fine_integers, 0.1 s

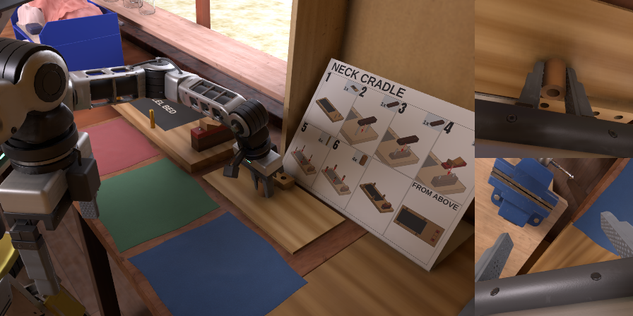R 302 -159 1156, 0 0 -100, 0 100 0, 110. L 528 280 914, 18 18 -97, -68 73 1, 25. Base. Camera 520 -501 1517, -6 83 -56, 100 8 1
30233,-15874,115555,3,-31409,4,11000,52798,27996,91351,-10569,27008,1458,2520,0,0,0

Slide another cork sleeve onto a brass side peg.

30235,-15884,115532,3,-31410,2,11000,52796,27994,91501,-10569,26986,1474,18,-1,1,1
